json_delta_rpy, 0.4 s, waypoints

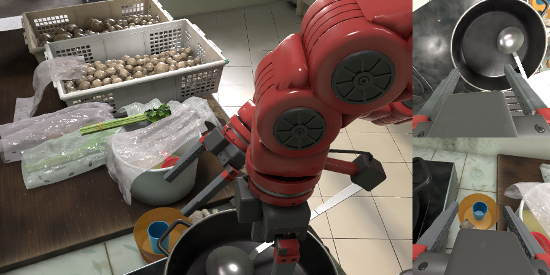R 768 -10 125, 74 24 -62, 31 -95 0, 80. L 672 236 257, 0 0 -100, 0 -100 0, 80. Camera 771 503 678, -8 -77 -64, -100 10 0

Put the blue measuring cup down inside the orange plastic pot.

{"right": {"position": {"x": -13.7, "y": -4.5, "z": 20.0}, "rotation": {"roll": 0.0, "pitch": 0.5, "yaw": -0.1}}, "left": {"position": {"x": 0.1, "y": 0.2, "z": -0.1}, "rotation": {"roll": 0.1, "pitch": -0.1, "yaw": 0.0}}}
